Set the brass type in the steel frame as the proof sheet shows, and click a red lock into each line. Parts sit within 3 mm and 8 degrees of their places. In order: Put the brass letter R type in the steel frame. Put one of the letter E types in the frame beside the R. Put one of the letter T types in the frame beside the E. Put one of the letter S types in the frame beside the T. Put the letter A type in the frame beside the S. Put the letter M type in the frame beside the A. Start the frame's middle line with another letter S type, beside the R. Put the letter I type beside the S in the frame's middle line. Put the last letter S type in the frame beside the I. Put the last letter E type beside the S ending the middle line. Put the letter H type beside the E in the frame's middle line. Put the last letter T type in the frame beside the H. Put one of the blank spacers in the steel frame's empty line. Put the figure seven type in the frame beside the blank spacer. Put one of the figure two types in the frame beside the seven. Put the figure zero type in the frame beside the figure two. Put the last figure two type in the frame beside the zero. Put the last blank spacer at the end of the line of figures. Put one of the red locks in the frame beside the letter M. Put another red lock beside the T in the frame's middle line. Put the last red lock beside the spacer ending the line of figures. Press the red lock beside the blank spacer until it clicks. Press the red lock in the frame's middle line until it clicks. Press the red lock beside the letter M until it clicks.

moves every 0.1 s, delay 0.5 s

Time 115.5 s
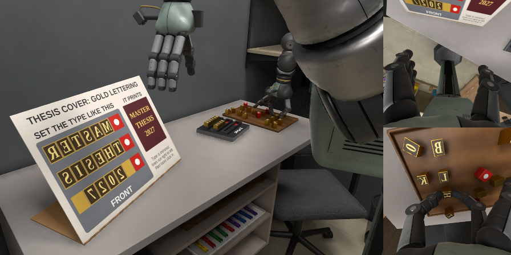C523 R593608548495600505432493573014t500483645i523600631m500515646r477599632e641488507 L492534405500600500538500592126t500576645i523426647m500426647r477426647e498454329

R486479493500477499500i500493504r500493504
R481485491500468499500i500493504r500493504
R478492489499464500500i500493504r500493504
R477496489499462500500i500493504r500493503
R477498489500461500500e484499509
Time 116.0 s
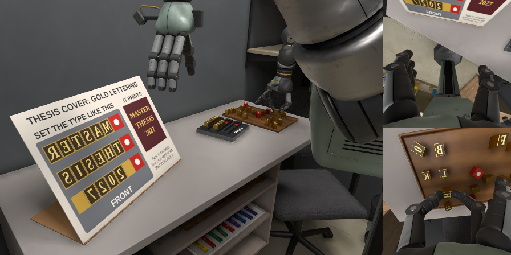C523 R592599547495600505428493569013t500484645i523591638m500515646r477589639e642483504 L492534405500600500538500592126t500576645i523426647m500426647r477426647e498454329

R477499489500461500500e483500510
R476499489500461500500e483501510
R476499489499461500500
R477499489499461500500
R477499489500461500500
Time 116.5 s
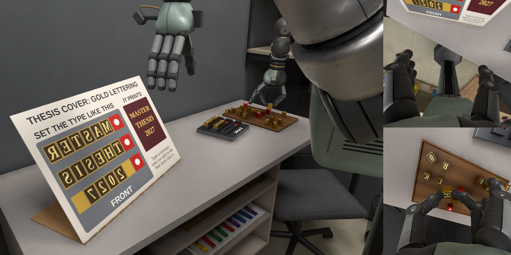C523 R580594543494600501401494512013t500484645i523581644m500515646r477580644e636481506 L492534405500600500538500592126t500576645i523426647m500426647r477426647e498453329

R476499489500461501500
R476499489500461501500
R477499489500461500500e474500508
R477499489500461500500e471496506
R476499489500461500500
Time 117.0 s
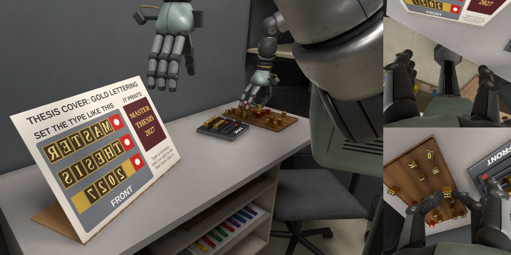C523 R567594537495600496419494442013t500484645i523579645m500515646r477578645e627482512 L492534405500600500538500592126t500576645i523426647m500426647r477426647e498453329

R476499489500461500500
R477498489500461501500
R477498489500461501500
R477499489500461500500
R477501489500462500500
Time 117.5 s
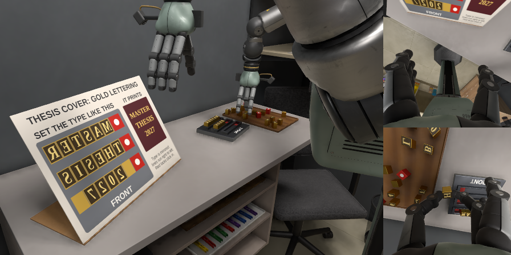C523 R554594532499600494479494402013t500484645i523579645m500515646r477578644e614481516 L492534405500600500538500592126t500576645i523426647m500426647r477426647e498453329

R478502489499464501500
R481503490499468501500
R486503492500475500500
R491502495500484500500
R495500497500492501500
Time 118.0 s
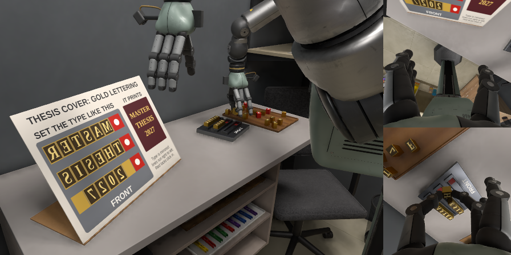C523 R541594527503600495550494414013t500484645i523579645m500515646r477578644e596476515 L492534405500600500538500592126t500576645i523426647m500426647r477426647e498453329

R499500498500497501500
hold
hold
R501498499
hold
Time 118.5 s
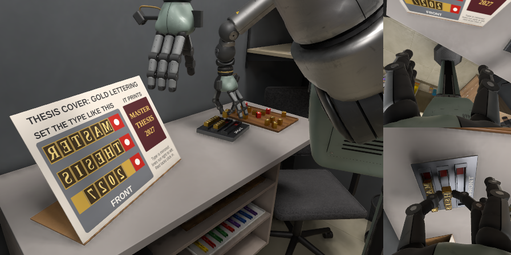C523 R533596523505600497584494446013t500484645i523579645m500515646r477578644e586474513 L492534405500600500538500592126t500576645i523426647m500426647r477426647e498453329

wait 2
R501500499
R500502498
R500504498501501500500
R500504498
R501504498
R501504499
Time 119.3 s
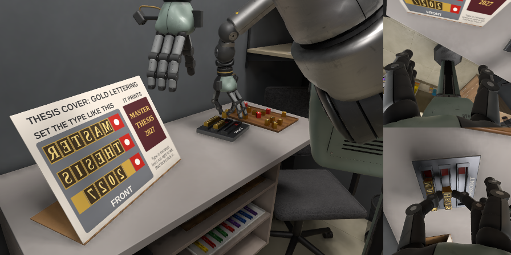C523 R532596523505600497585494447013t500484645i523579645m500515646r477578644e586475513 L492534405500600500538500592126t500576645i523426647m500426647r477426647e498453329

R500504499
R500504498
R501505498
R500504498
R500503498
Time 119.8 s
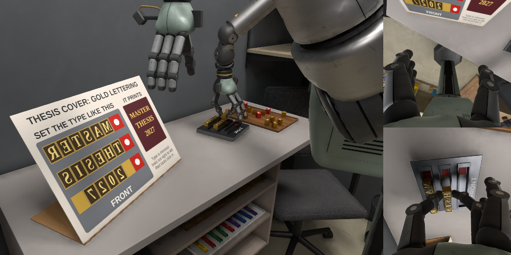C523 R532599523505600497584495446013t500484645i523579645m500515646r477578644e584476514 L492534405500600500538500592126t500576645i523426647m500426647r477426647e498453329

R500503498
R500504498
R500503498
R501502499
R501500499
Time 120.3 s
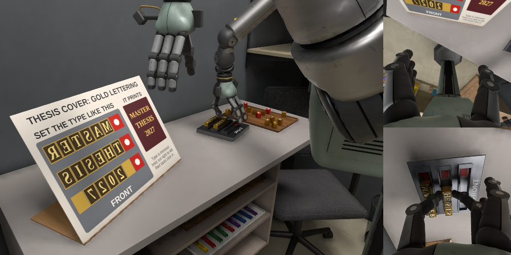C523 R532602523505600497584495446013t500484645i523579645m500515646r477578644e583478514 L492534405500600500538500592126t500576645i523426647m500426647r477426647e498453329

hold
hold
Rt500509496m500485494
Rt500502499m500496499
Rt500499500m500501500
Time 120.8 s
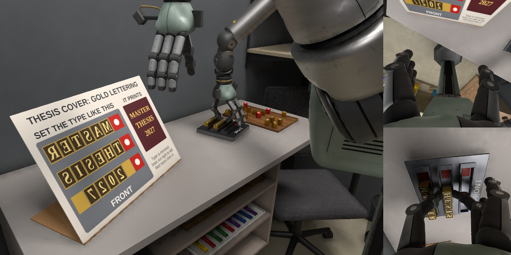C523 R532604523505600497584495446013t500484645i523579645m500515646r477578644e582479515 L492534405500600500538500592126t500576645i523426647m500426647r477426647e498453329

hold
Rt500499500m500501500
hold
Rt500497500i500503499m500502500r500503499
hold
